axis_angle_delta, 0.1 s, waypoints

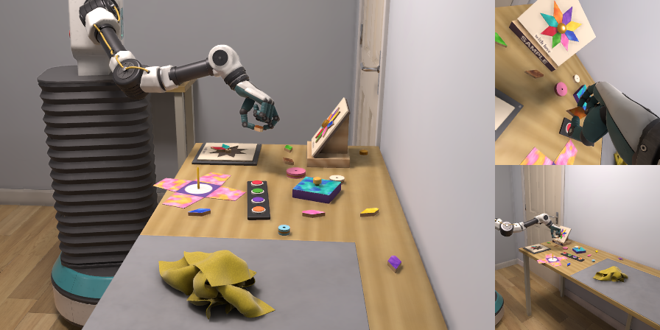R 499 -670 122, -8 -32 -94, 97 -24 0, 10, tips 18 29 107, 18 64 108, 7 44 67, -10 41 59, -22 41 54. Base. Camera 304 -2195 568, 10 94 -33, 99 -11 -1

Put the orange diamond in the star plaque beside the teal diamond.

position: -0.1 -0.1 0.1; rotation: 0.64 0.29 0.72 0.5; gripper: 0.7; thumb: 0.0 0.2 -0.1; index: 0.0 -0.3 -0.1; middle: 0.0 0.0 0.0; ring: 0.0 -0.1 0.0; little: 0.0 0.0 0.0
base: 0.8 1.4 -1.2
